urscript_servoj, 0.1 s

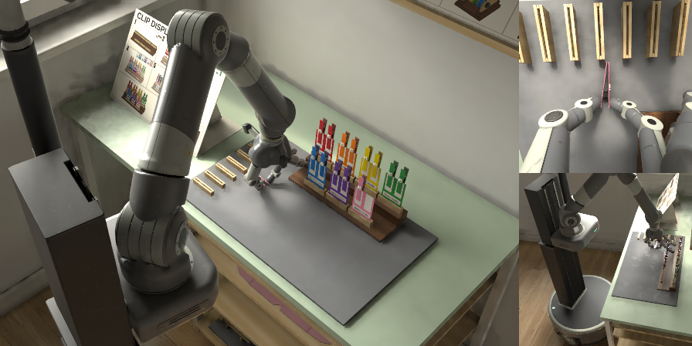R joints -41 41 -15 111 28 35 -18, 503 277 33, 0 15 -99, 99 11 2, 15, tips 0 -21 176, 30 125 157, 0 17 178, -30 125 157. Torso joints 732. Base. Camera -231 -852 1361, 38 61 -69, 84 -54 0
servoj([-0.7155, 0.7097, -0.2700, 1.9453, 0.4888, 0.6027, -0.3195])
rq_move(230)
set_thumb([0.000, -0.021, 0.176])
set_index([0.030, 0.125, 0.157])
set_middle([0.000, 0.017, 0.178])
set_ring([-0.030, 0.125, 0.157])
set_torso([0.732])
set_base([0.000, 0.000, 0.0000])

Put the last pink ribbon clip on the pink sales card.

servoj([-0.7149, 0.7101, -0.2693, 1.9455, 0.4900, 0.6009, -0.3199])
rq_move(255)
set_thumb([0.000, -0.016, 0.176])
set_middle([0.000, 0.011, 0.178])
set_ring([-0.030, 0.124, 0.157])
set_base([0.000, 0.000, -0.0001])
